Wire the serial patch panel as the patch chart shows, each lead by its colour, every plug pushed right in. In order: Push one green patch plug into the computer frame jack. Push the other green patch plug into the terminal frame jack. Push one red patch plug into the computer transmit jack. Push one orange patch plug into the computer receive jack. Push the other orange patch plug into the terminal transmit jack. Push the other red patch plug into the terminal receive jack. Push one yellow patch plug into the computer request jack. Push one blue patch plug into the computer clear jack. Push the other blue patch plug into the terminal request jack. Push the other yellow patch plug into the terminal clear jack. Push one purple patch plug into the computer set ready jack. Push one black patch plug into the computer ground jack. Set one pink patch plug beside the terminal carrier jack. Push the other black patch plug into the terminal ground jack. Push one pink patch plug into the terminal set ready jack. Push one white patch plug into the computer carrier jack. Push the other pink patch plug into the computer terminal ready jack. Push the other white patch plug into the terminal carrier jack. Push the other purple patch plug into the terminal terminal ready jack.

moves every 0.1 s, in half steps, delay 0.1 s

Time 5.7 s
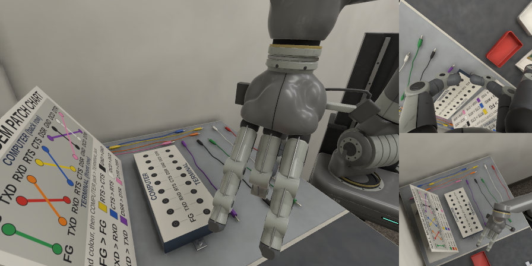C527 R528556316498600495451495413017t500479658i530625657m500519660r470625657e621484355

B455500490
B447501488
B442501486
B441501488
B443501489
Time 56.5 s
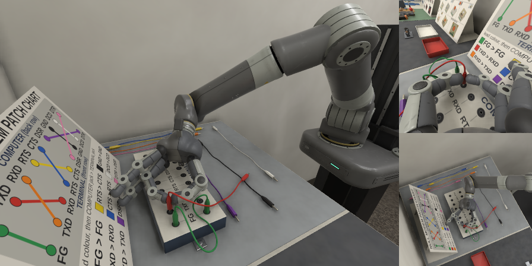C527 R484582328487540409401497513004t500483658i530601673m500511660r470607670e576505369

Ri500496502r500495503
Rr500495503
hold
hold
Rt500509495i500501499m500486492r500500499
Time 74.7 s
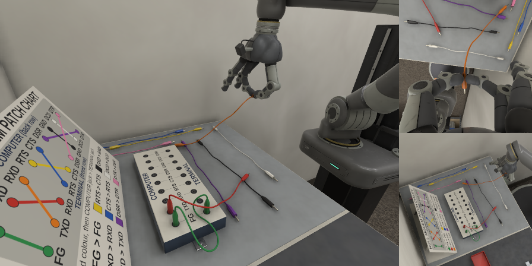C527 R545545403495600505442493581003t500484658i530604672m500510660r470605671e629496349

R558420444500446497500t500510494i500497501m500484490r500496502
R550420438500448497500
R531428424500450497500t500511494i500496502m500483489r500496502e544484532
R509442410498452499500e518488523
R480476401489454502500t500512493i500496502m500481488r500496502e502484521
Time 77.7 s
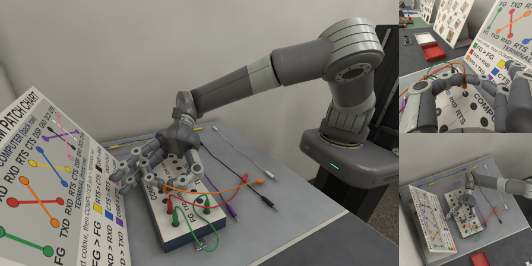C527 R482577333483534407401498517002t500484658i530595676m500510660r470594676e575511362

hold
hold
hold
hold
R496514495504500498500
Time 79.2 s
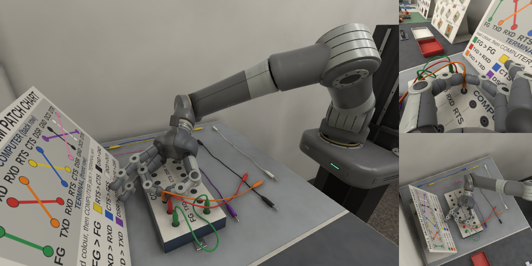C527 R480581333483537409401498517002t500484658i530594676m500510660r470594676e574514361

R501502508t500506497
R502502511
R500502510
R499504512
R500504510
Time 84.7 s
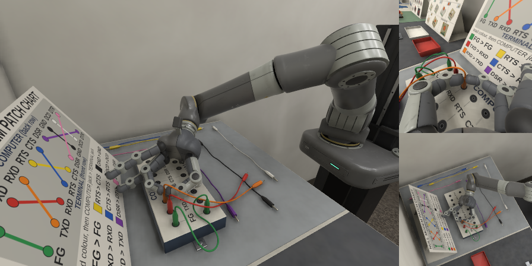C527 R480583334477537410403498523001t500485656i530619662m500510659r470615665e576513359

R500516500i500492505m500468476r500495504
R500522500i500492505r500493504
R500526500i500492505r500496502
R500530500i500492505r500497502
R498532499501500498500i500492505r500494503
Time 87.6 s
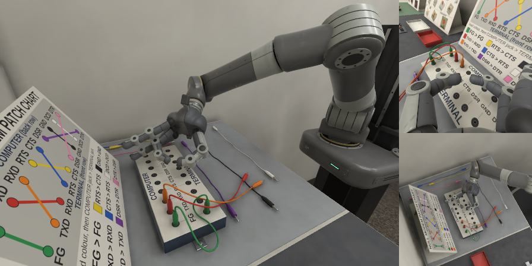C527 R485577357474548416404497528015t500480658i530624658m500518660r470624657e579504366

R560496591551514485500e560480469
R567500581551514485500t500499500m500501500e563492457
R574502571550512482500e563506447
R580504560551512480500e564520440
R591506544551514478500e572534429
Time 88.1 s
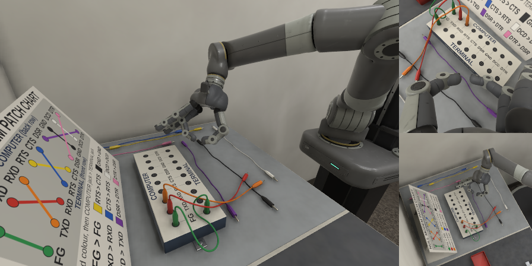C527 R502576383475583450408495538016t500479658i530624658m500519660r470624657e595500357

R601510524549514476500t500499500m500501500e579548422
R603516488546512477500e588564416
R592520458541510478500e589574422
R564524450533508482500
R533524455521506488500
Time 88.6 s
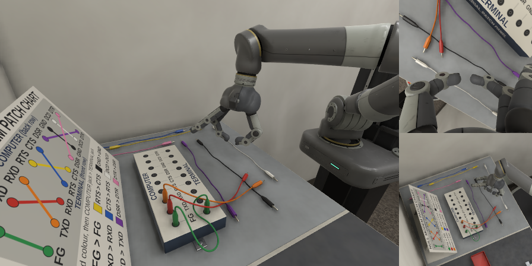C527 R529580386489599493412494548018t500478658i530623658m500520660r470624657e618514336

R512516474510502493500
R504506491
hold
hold
R503488490498508499500t500499500m500501500
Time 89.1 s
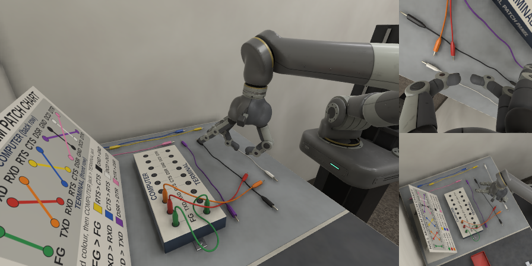C527 R533583380494600503413494550018t500478658i530623658m500520660r470624657e624521331

R508478479498520499500
R515480466500532500500
R519488454500542500500
R522494449500548500500e519550477
R522498449500548500500e519554477
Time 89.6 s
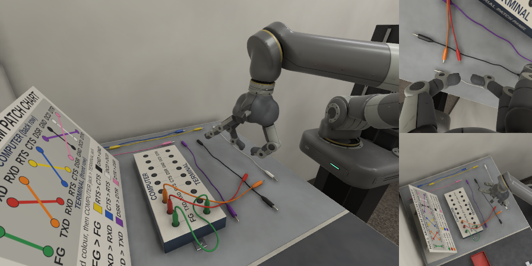C527 R536579373495600504428494569020t500478658i530623658m500521660r470624657e628526328

R522502449500546500500e516550482
R520508453498544499500
R515518466498534499500
R507526480498524499500
R503518492498512499500
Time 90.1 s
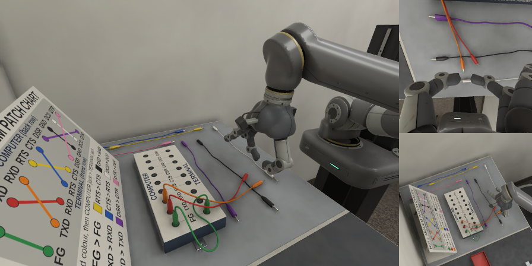C527 R542581360497600506462494592020t500478658i530623658m500521660r470624657e633540323

hold
hold
hold
R494518498500492500500m500499500
R486540495500484500500
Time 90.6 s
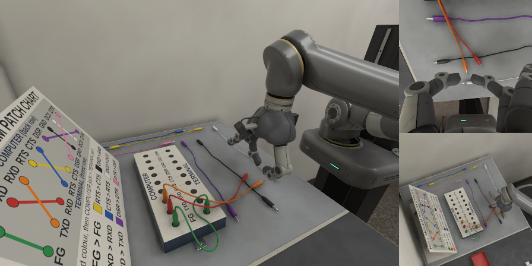C527 R542583359498600505467494594020t500478658i530623658m500521660r470624657e633542322

R485556494500482500500
R488562496500486500500
R492548497500492500500e493544492
R496530499e496532495
R500514500
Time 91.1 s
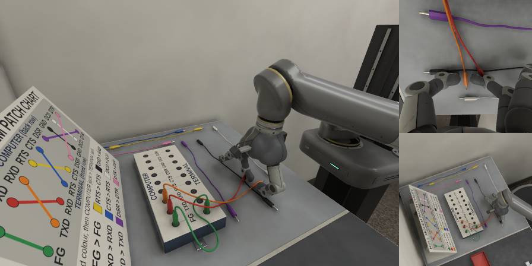C527 R539597358498600505455494589019t500478658i530623658m500520660r470624657e631551321

Rt500505500m500495500
Rm500496501
hold
Rt500504500m500497501
Rm500497501
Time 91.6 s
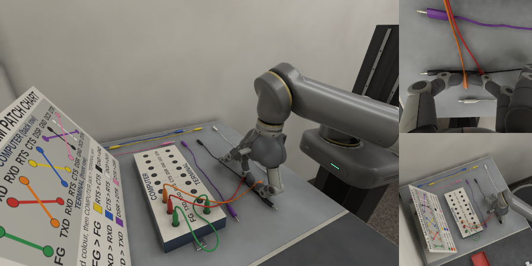C527 R539598358497600505455494589009t500482657i530623658m500515659r470624657e631553320

Rt500503500m500497501
Rt500504500m500497501
Rt500500499i500501499m500501501
Rt500502499i500499500m500497499r500497502
Rt500501498i500496503r500493506
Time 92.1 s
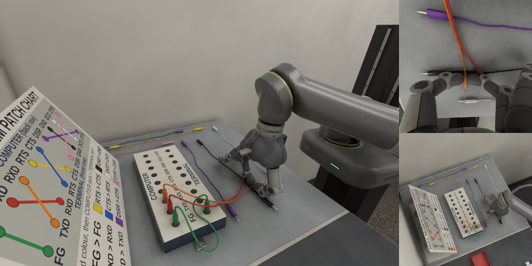C527 R539598358497600506456493589004t500485658i530623658m500513659r470624657e631553320

Rt500502499i500496503r500493506
Ri500498501m500497499r500493505
Rt500503499i500499500m500496499r500492506
Rm500495498r500492506
Rt500504498i500501499r500492505
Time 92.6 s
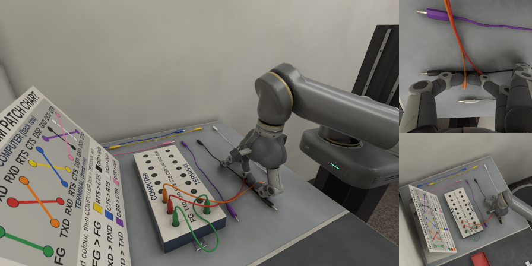C527 R539598358497600506456493589004t500484657i530612667m500512658r470615665e631553320

Ri500501499m500494498r500492505
Rt500505497i500501499m500493497r500493504
Ri500501499r500492505
Ri500501499r500492505
hold
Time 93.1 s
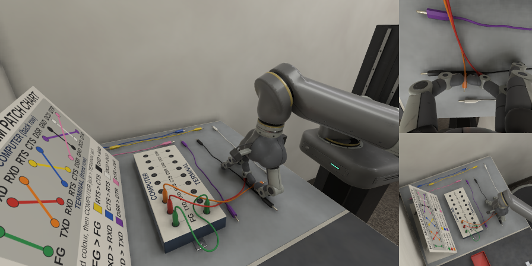C527 R539598358497600506456493589004t500485657i530607671m500512658r470606671e631553320

hold
Ri500502499m500492497r500495503
hold
hold
hold
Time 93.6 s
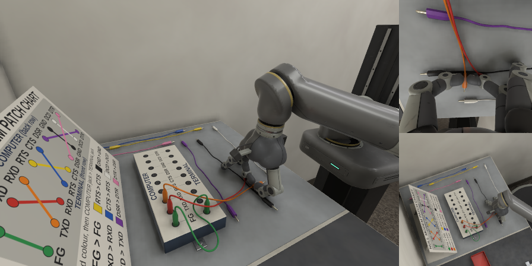C527 R539598358497600506455493589004t500485657i530607671m500512659r470605672e631554320

hold
Re502488501
Re508462506
Re513444509
Re513438512
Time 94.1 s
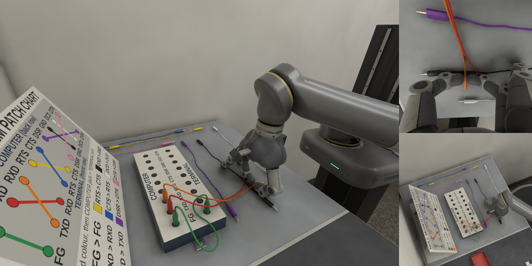C527 R539598358497600506455493589004t500485657i530608670m500512659r470605672e632550321

Re513434517
Re513434519
Re511432523
Re508430526
Re506432529
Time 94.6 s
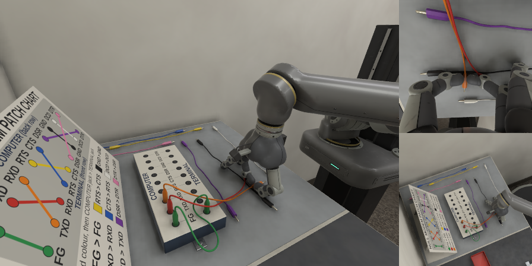C527 R539598358497600506455493589004t500485657i530608670m500512659r470605672e636532325

Re504432532
Re500432534
Re497434538
Re495434541
Re493436544
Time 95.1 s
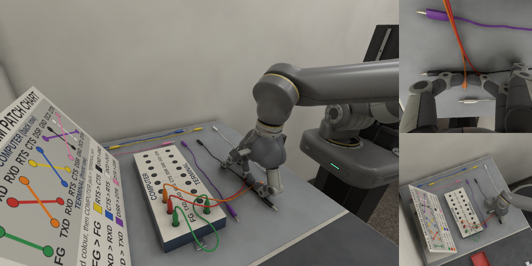C527 R539598358497600506456493589004t500485657i530608670m500512659r470605672e637515334

Re490438547
Re489440549
Re486442549
Re484446553
Re482448556
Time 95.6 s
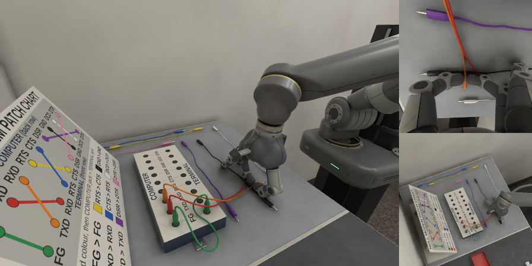C527 R539598358497600506456493589004t500485657i530608670m500512659r470605672e635499346

Re480452555
Re478456554
Re477458555
Re474462556
Re474466553
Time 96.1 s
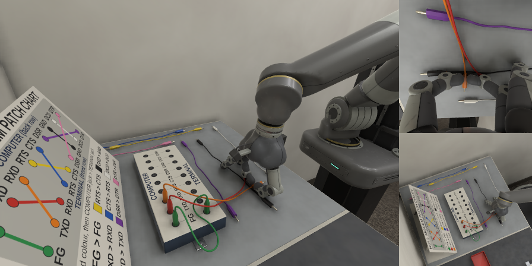C527 R539598358497600506455493589004t500485657i530608670m500512659r470605672e630487360

Re474470553
Re475474551
Re475476548
Re474480546
Re475482544
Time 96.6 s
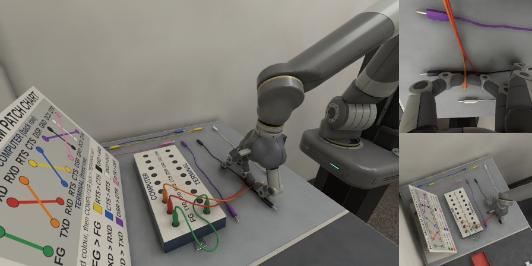C527 R539598358497600506456493589004t500485657i530608670m500512659r470605672e625480373

Re477486542
Re477488538
Re480490535
Re479490532
Re483492527
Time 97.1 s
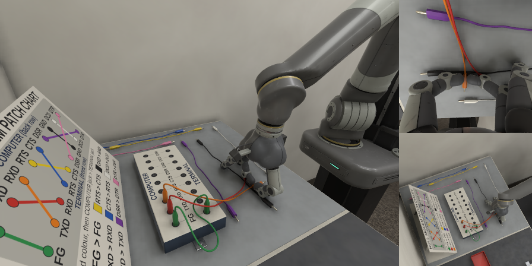C527 R539598358497600506456493589004t500485657i530608670m500512659r470605672e619476383

hold
hold
Rt500504498m500491495r500496502
hold
R500500500
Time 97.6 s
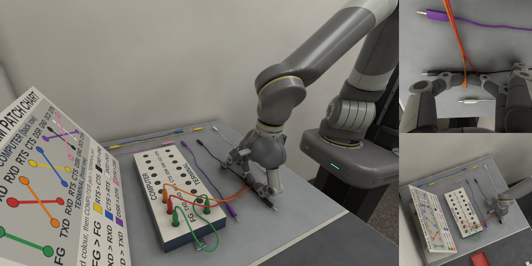C527 R539598358497600506456493589004t500485657i530608670m500512659r470605672e617475386

R500488500498502499500r500494503
R498474499497512500500
R497460498497524500500t500504499m500494497r500495503
R489454495498534499500r500496502
R481454489500544500500t500504498m500493496
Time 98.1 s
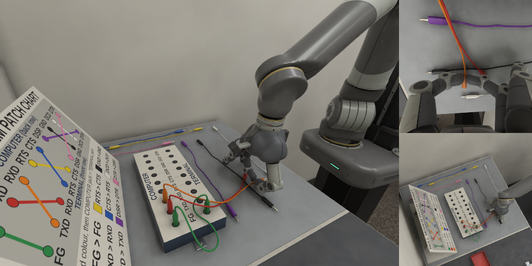C527 R539592357497600505464494593004t500484658i530608670m500512659r470600674e619474389

R475458484500550500500t500505497
R473462483500552500500r500499500
R469470482500552500500t500506497m500491496r500499500
R469472482500552500500r500498500
R469476482502550507500
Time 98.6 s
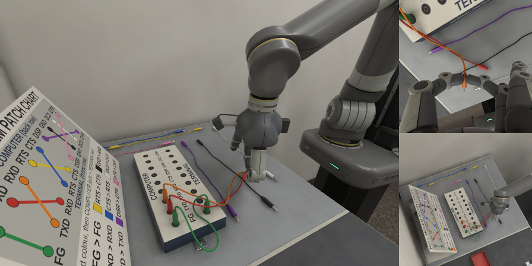C527 R532581353500600506511494599004t500484658i530608670m500512659r470596676e617476384

R470478480505546516500
R471480479510542524500
R470484480516540529500
R469486482521536533500
R470488480524534535500
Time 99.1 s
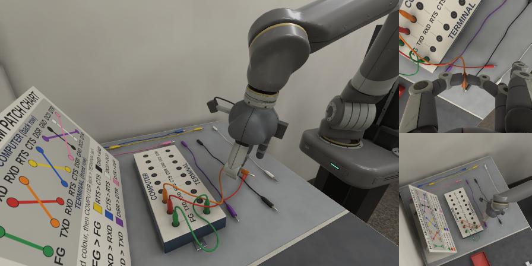C527 R523575348487598515554494584003t500484659i530608670m500511659r470594676e619480374

R470488480529528536500e532552412
R468488479533522536500
R465490480536514536500
R463494480537504537500
R459498478539500538500
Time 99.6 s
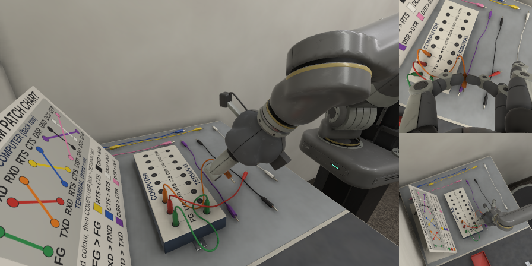C527 R513571343464581546575495566003t500484659i530608670m500511659r470594676e627495351

R458500477539498538500
R459512482539498535500
R461524489535500533500
R469532495527500524500
R479536505515500513500e505580466
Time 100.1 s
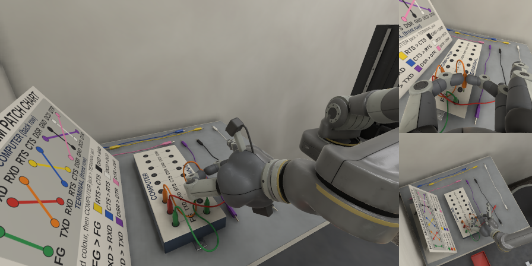C527 R502572338442543569576498565003t500484659i530608670m500511659r470594676e630523329

R490524507507498508500m500494497e508554479
Rt500504498m500497499
Ri500502499r500504499
Ri500503498r500506498
Rm500496498r500506497
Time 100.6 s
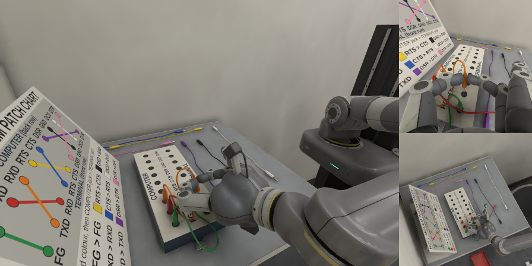C527 R499577339439534572576498565003t500485658i530608670m500512660r470595676e631534325

Ri500503498r500504498
hold
R499502502
R500512503
R502520501e503522492
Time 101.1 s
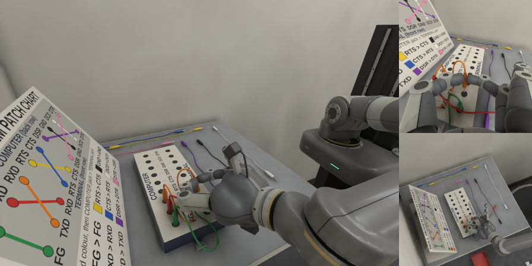C527 R499577339439534571576498565003t500485658i530611668m500512660r470602673e631534325

R500518500e504528491
R499510502t500504498m500495498r500499500e503524492
R498506503t500505497i500499501m500494497r500497502e504518495
R500506500i500498501m500493496r500495502e501516496
R504504498500502500500t500506497m500492496r500495502e504518495
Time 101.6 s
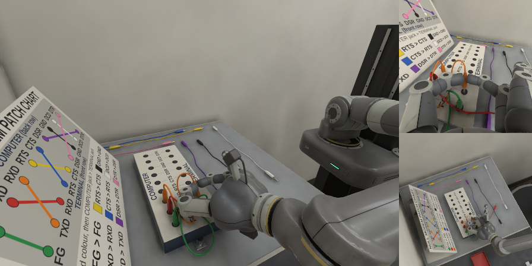C527 R499581339439534571575498566003t500485658i530611668m500512660r470601673e632540323

R505502496i500498501m500491495r500496502e504516495
R505502494t500507496i500495503m500490495r500498501
R505502494i500494503
R506500495i500494503
R506500495t500505497i500495502m500493496r500499501
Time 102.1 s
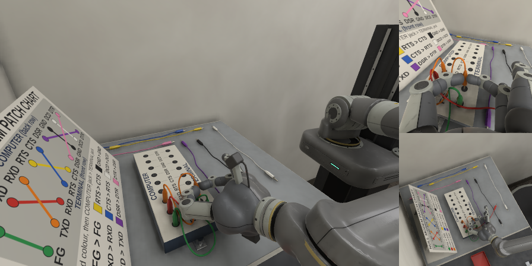C527 R500582338439534572576499565003t500485659i530605672m500512660r470596676e633543322

R506500495i500495503m500494497
R506502495i500494503m500493496r500499500
Rt500506497m500492496
Rt500507496i500497501m500491495
Ri500498501m500490494
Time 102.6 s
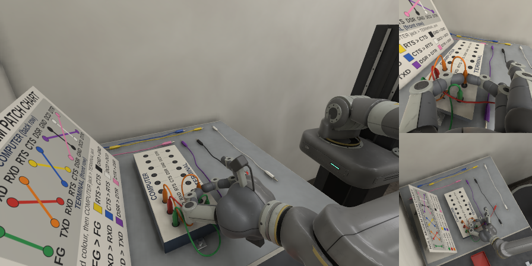C527 R501582337439534572576499565003t500485659i530598675m500512660r470594677e634543322

hold
Ri500499500
hold
hold
hold
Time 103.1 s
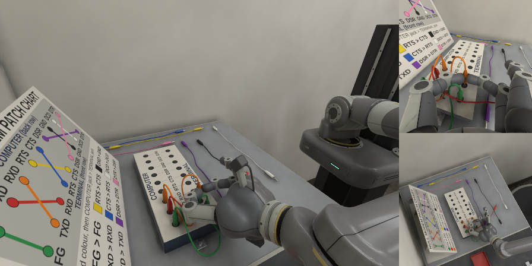C527 R501582337439534572576499565003t500485659i530595676m500512660r470594676e634543322

R501504498t500509494i500502499m500487492r500503499
R504506498t500516490i500505498m500477484r500506498
R503506500t500523484m500467474r500505498
Rt500523483i500501500m500467473r500501500
R502504501t500524482i500498501m500466473r500497501
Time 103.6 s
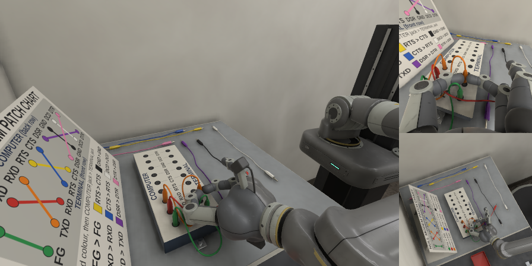C527 R502582336439534572576499565003t500485659i530598675m500512660r470599674e635544322

R502506501i500497501r500496502
R502508501t500526481i500497501m500467474
R500512503
R500516503
R502522501e505522496
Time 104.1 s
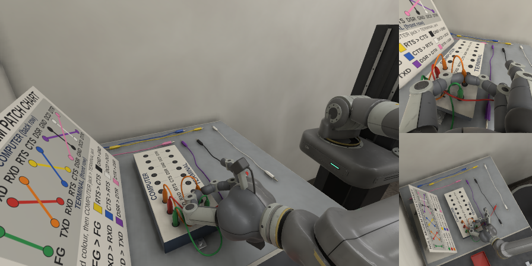C527 R501583336439534572576499565002t500484661i530595676m500509659r470596676e634544322

R502526501e506530495
R499518502t500523483m500474481r500499500e504528495
R500514503t500521485m500476484r500500499
R500514500i500501500m500475483r500501499
R502510501t500522484m500475482r500502499
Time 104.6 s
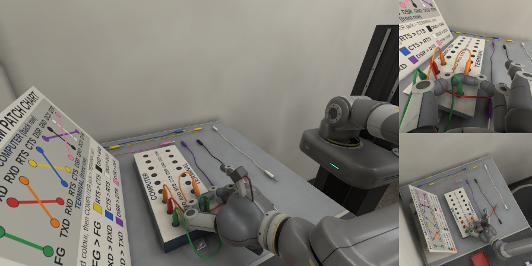C527 R502588336439534572576499565000t500488659i530595676m500505656r470594676e635550321

R502510501t500522483m500474481
R500510500t500523483m500473481
Rm500473480
Rt500523482i500499500m500472479r500499500
R500500500500500500500t500524482r500499501
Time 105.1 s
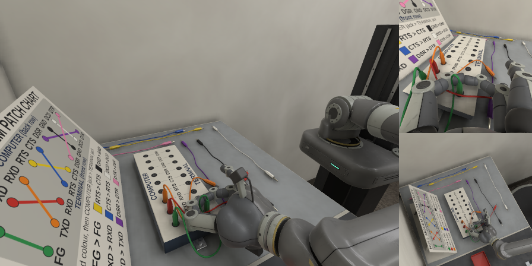C527 R502588336439534571576500565000t500488659i530596676m500505656r470596675e635550321

Ri500499500
Rr500499501
hold
hold
hold
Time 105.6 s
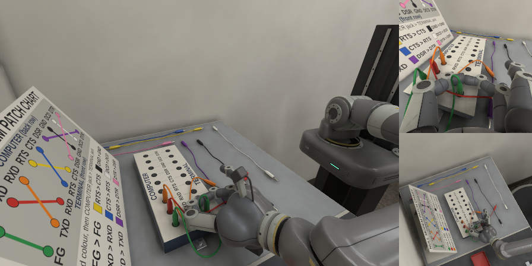C527 R502588336439534571576500565000t500488659i530595676m500505657r470595676e635550321

hold
hold
Ri500499500
hold
hold
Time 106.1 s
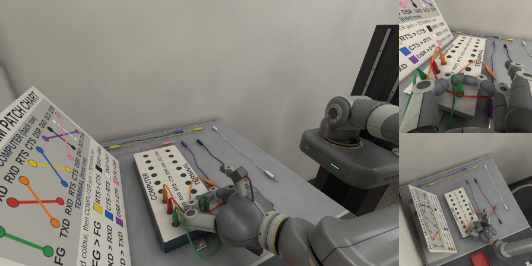C527 R502588336439534571576500565000t500488659i530594676m500505657r470595676e635550321

hold
hold
hold
hold
R499490502
R499474504501498498500t500523482i500501500
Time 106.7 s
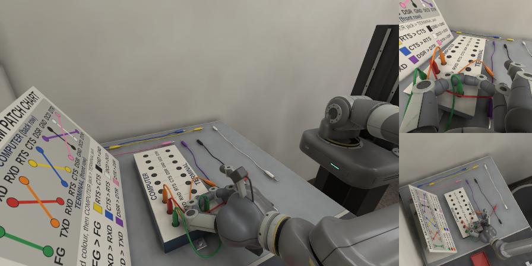C527 R502588336439534571576500565000t500488659i530594676m500505657r470595676e635550321

R499458514496490495500t500517487i500509496m500479486r500507496
R498448526493480490500t500507494i500520489m500494497r500517491
R499452536490470480500t500496498i500523486m500508503r500523486
R501466540489462475500t500497498i500519487m500507503r500520487e541384545
R502476541487458473500t500492498i500515489m500511503r500514489e536390553
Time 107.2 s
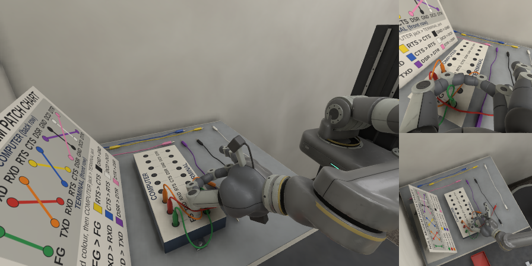C527 R501577341433543560566497575000t500487659i530610668m500506657r470609669e641533325

R503480540490458473500t500495499i500508494m500506502r500509492e519386566
R504486542493458473500t500493500i500505496m500507501e499382576
R505490541494460471500t500498500m500503500e486386584
R506494539498462472500t500495500m500506500e473394594
R509498539501460471500t500500501m500501500e465402603
